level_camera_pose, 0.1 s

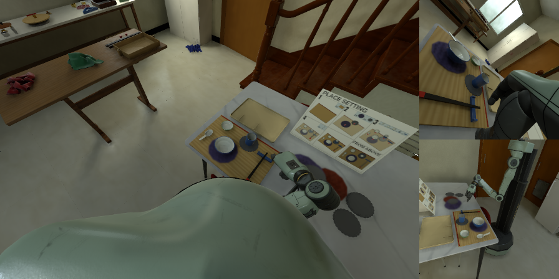R 321 672 280, 18 94 28, -34 -21 92, 34, tips 19 19 148, 20 93 150, 7 52 89, -13 48 80. Base. Camera 810, 0 84 54, 100 0 0
R580668320518594528466479592034t500500500i500500500m500500500r500500500 B500500500

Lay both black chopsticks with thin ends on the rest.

done
